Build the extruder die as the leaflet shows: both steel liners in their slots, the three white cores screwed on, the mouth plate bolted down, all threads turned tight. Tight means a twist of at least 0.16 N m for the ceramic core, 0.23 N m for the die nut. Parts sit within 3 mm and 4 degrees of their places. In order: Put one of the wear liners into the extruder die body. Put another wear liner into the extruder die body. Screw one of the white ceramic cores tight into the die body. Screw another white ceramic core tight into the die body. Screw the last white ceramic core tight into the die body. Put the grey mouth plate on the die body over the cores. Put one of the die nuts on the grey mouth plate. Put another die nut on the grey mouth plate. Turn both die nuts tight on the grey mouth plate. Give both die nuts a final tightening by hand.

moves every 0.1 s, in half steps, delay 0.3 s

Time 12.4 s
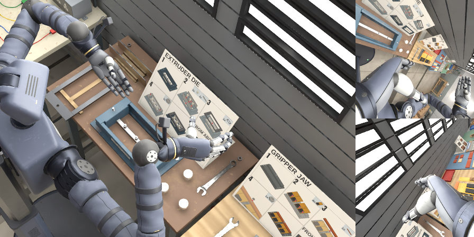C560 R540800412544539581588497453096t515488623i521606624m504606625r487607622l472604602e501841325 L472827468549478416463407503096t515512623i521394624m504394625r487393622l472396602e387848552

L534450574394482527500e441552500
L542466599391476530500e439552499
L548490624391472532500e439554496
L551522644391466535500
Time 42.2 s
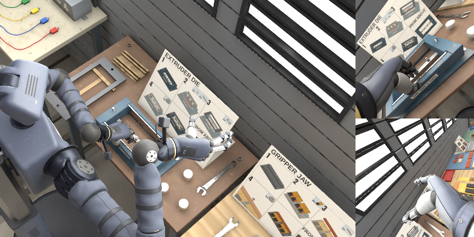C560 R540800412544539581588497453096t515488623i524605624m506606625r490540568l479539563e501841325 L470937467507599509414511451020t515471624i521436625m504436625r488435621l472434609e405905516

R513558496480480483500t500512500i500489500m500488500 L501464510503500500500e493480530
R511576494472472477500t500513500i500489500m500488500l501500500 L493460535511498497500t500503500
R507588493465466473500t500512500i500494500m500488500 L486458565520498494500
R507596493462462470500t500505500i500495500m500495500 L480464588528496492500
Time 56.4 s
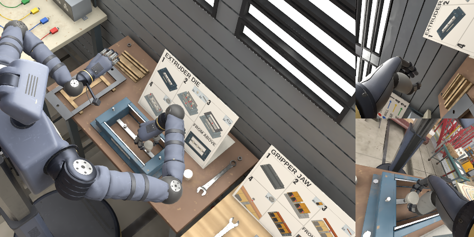C560 R494937465500600500402500479031t515520624i524566625m506566625r490543556l478542551e516885394 L455907546527558577430567475020t515471624i521436625m504436625r488435621l472434609e366872549

R500510497t502515497
R500506497
R501504499
hold
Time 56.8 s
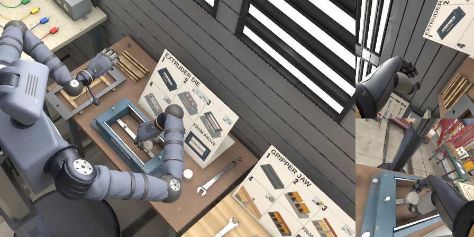C560 R493939466500600499402500479031t515520624i524566625m506566625r490543556l478542551e515886395 L455907546527558577430567475020t515471624i521436625m504436625r488435621l472434609e366872549

hold
R501504499500542500500
R503504500500582500500
R504504499501598499500
R504504499501600499500
R504504499501600501500e493502431
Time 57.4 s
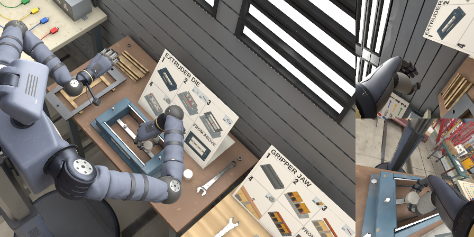C560 R493939466501600499400500491031t515520624i524566625m506566625r490543556l478542551e515887392 L455907547527558577430567475020t515471624i521436625m504436625r488435621l472434609e366872549

R506504497501598501500
R506504497500596500500
R506504497501596499500
R504504496503596500500
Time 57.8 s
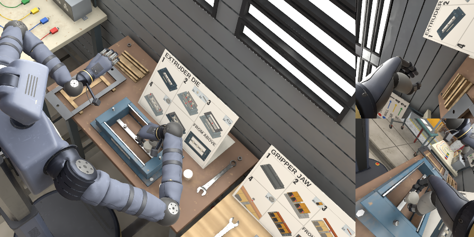C560 R494939466500600499426501567031t514521624i524566625m506567625r490543556l478542551e513888370 L455907546528558577430567475020t515471624i521436625m504436625r488435621l472434609e366872549

R506504494503594500500
R506504494500596500500e455564511
R503504494499598499500t503513498i498492498
R503504494499600499500
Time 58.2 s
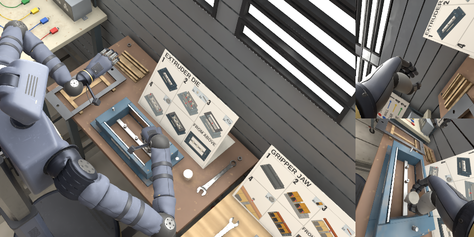C560 R494939466499600499488500599031t514521624i524567625m506567625r490543556l478542551e508891360 L455907546528558577430567475020t515471624i521436625m504436625r488435621l472434609e366872549

R504504493500600500500
R504502493500602500500
R501504493499598499500t501512498i499493498m499494499
R500502494499568499500t500505499i499497499m500498499
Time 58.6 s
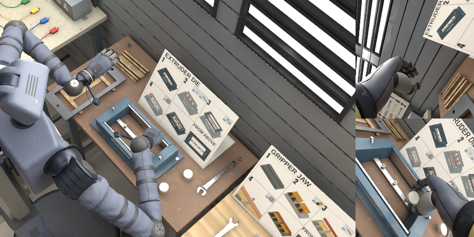C560 R494939466499600500549501587031t515521624i524567625m506567625r490543556l478542551e500902363 L455907546527558577430567475020t515471624i521436625m504436625r488435621l472434609e366872549

R500502494499530499500t499500500i500501500m500501500
R500502494499476499500t500498500i500502500m500502500
R500502494499430499500t500497500i500503500m500503500e547464468
R501502496499406501500t500495500i500503500m500504500
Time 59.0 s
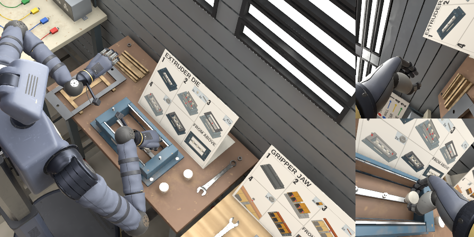C560 R495939466499600501592500540031t516521624i524567625m506567625r490543556l478542551e487915376 L455907547527558577430567475020t515471624i521436625m504436625r488435621l472434609e366872549

R500504497499400501500t500497500i500506500m500506500r500499504l501498502
R500502500501400501500t499500500r500499503l500499503
R501502499501400501500r500498507l501498505
R503502497501402501500i499500500r500499504
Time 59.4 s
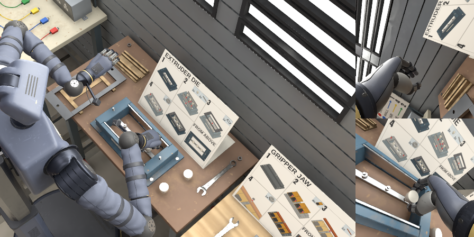C560 R495939465500600499569501573038t516518625i524572626m506571625r490543556l478542551e495907367 L455907546528558577430567475020t515471624i521436625m504436625r488435621l472434609e366873549

R504502499503404503500i500499500
R503502500501404504500r500500502l500500502
R503502500500404503500r500500502
R500502500501404501500r500500502l500500502
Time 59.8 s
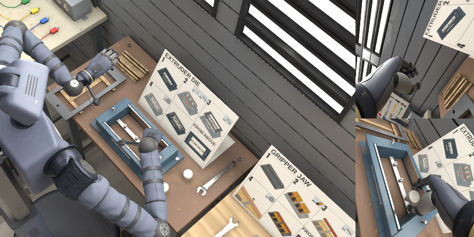C560 R494939465501600499502501600043t515518625i524576626m506575626r490541562l478540556e507892360 L455907546528558577430567475020t515471624i521436625m504436625r488435621l472434609e366872549

R500502500501402501500r500500502
R501502499500400503500r500500502l501500501
R501502499499400501500l501500501
R500502500500400500500
